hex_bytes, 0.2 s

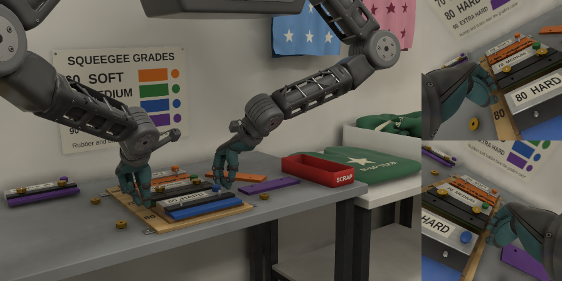R 25 349 1113, -15 98 -9, -53 0 85, 14, tips 15 32 125, 25 62 126, 6 61 125, -10 40 66. L -168 349 993, 14 99 9, 53 0 -85, 14, tips 15 -33 124, 24 -62 126, 6 -61 126, -10 -40 66. Base. Camera 1236, -1 21 98, 100 3 0

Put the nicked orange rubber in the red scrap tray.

817804760800800800DB58008008007F47F27F980080080080080080080E7FC75C800800800DBF80080080080380980C800800800800800800800800800
